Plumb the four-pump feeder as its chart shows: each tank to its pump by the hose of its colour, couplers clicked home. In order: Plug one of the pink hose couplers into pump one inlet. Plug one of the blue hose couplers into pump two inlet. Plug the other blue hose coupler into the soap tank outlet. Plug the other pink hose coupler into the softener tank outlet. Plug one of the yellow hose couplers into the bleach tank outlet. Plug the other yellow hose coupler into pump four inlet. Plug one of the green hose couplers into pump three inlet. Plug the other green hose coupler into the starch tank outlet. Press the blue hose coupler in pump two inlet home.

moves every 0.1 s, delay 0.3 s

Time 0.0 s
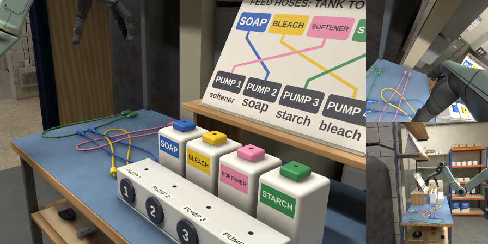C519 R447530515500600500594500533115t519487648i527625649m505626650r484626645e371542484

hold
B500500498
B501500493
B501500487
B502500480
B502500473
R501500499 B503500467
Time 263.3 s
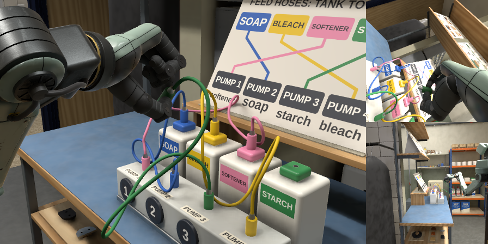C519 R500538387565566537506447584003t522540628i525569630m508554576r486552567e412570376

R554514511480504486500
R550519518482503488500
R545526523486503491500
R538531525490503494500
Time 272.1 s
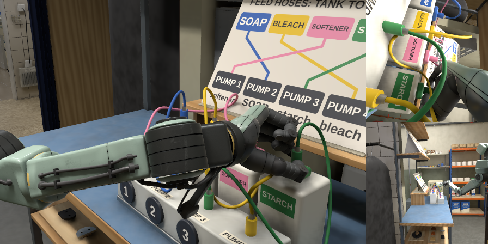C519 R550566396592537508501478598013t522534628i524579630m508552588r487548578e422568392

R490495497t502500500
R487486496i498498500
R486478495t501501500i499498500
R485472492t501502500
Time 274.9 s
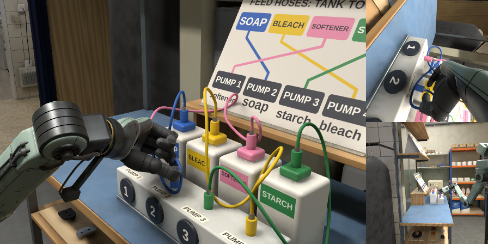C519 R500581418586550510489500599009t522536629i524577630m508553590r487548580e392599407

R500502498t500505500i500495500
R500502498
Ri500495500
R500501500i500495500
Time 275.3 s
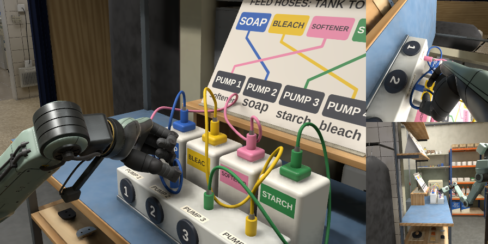C519 R500581418586550510488500599009t522537629i524577630m508553590r487548580e392599406

R500502500t500501500
R500504500t500503500
R500506500502500500500t500499500i500499500
R500508500503500500500t501506497i501493497m500500498r500500498
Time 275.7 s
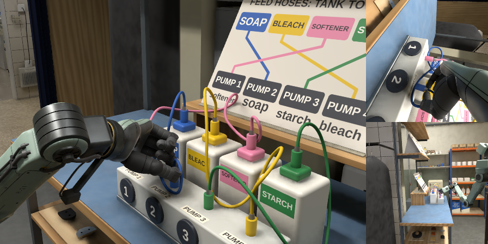C519 R500582417586550511488499599001t522541629i524570631m508553590r487548580e392599406

R500509499503500501500t502511494i503488494m500499496r500500496
R501510499503500501500i502488494
R501511499502500501500m500500496r500500496
R501512499t504512494i502487494m500500496r500500497
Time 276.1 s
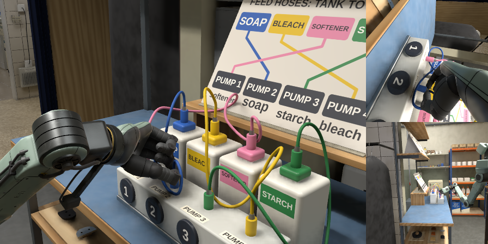C519 R500583418586550512488497599001t521541629i524569631m508553589r487548580e391599406

Rt504512494m500500496r500500497
R501511499m500500496r500500497
hold
Rm500500496r500501497
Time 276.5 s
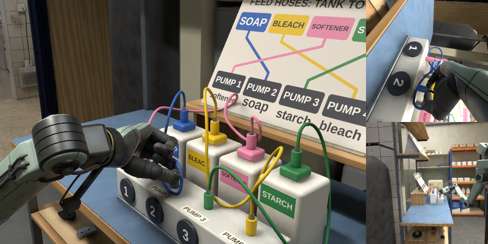C519 R500584418586549513488494599000t520542628i525569630m508552583r487548574e390599406

R501508499
R501505499m500501497r500501497
R500503499
R500501500i501488494r500501498
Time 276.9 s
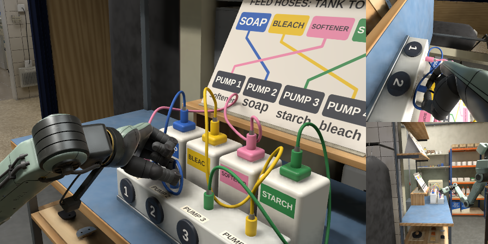C519 R500584418586550513488494599000t520542628i525569630m508552579r487549571e391600406

R500501500500499499500t503508496i501493496m500500502r500500502
Rt502501499i500501499m500500507r500499507
Rt501495500i499507500m499501509
Rt501494500i499508500m500500507r500499507
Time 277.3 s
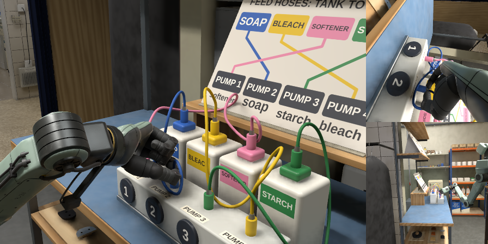C519 R500583418585550513488494599000t521542629i524568630m508553577r487550568e391599406

Ri498508501m500499506r500499506
Rt501496500i500503500m500499504r500500504
Rt500499500
R499500499i500499500
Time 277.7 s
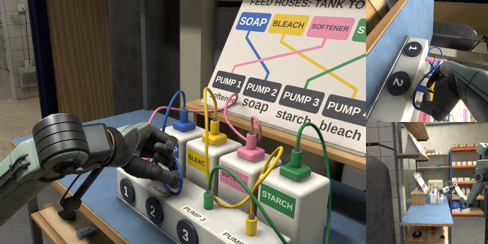C519 R500584418586550514487494599008t522537628i524575630m508553586r487548577e391599406

R494498498t500502499i500498499
R488495496t500505498i500495498m500500497r500500497
R482494491t500501500i500499500m500500501r499500500
R476493485t500496501i499504501m500500501r500500501
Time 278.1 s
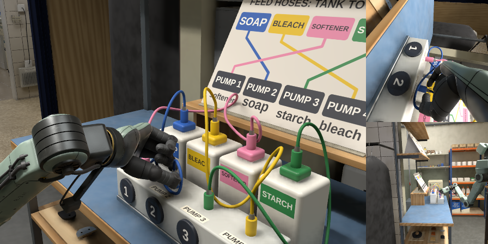C519 R499583417586549514487494599010t522536628i524577630m508552589r487549580e391599406

R469487479t500492501i499508501
R464481475t500497501i500503501
R463475475t500497500i500503500
R467470477t500495500i499505500
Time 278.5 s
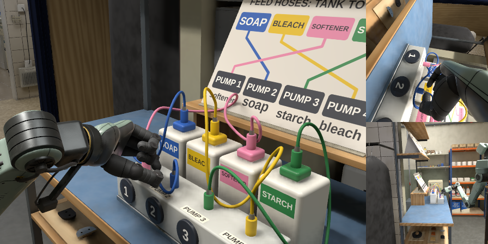C519 R490580412586549514487494599010t522536628i523577630m508552589r486549579e387601405

R475471482t500491500i499509500
R483477488500500501500t500491501i499508500
R491484493t500495500
R496491497
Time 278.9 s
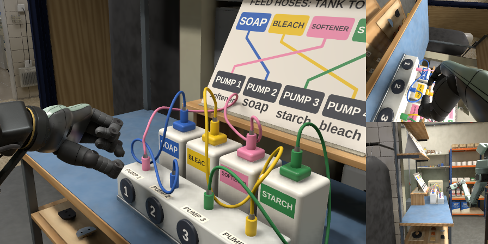C519 R475569402586549514487494599019t522530628i523583630m508552589r487549580e384601398

R498496499
hold
hold
hold
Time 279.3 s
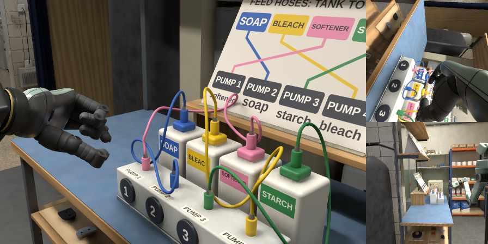C519 R471563399586550514488494599029t522523629i522590631m508552589r487549580e385599394

hold
hold
hold
hold
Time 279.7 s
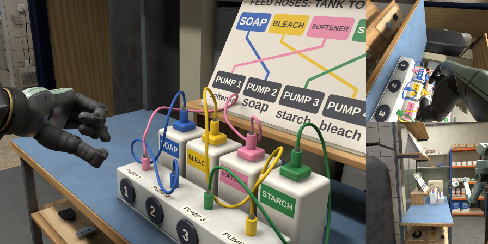C519 R471563399586550514487494599029t522523628i522590631m508552589r487549580e385598393

hold
hold
hold
hold
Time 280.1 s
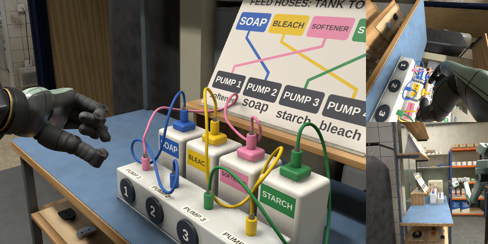C519 R471563399586550514487494599029t522523628i522590631m508552589r487549580e385598393

done
